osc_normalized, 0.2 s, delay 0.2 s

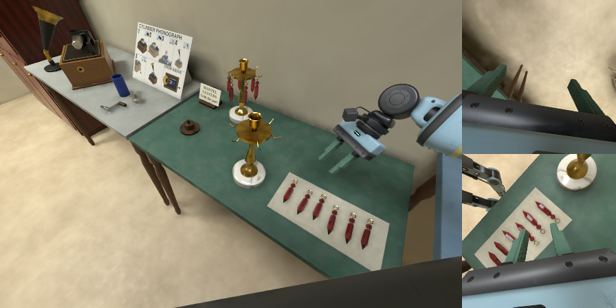R 478 -337 158, -9 53 -84, 98 18 0, 39. L 399 420 328, 0 0 -100, 0 100 0, 110. Base. Camera 175 -12 586, 66 -10 -75, -15 -99 0

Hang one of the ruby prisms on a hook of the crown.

[-0.043, 0.061, -0.161, 0.132, 0.059, 0.255, 0.39, 0.000, 0.000, 0.000, 0.000, 0.000, 0.000, -1.00, 0.000, 0.000, 0.000]
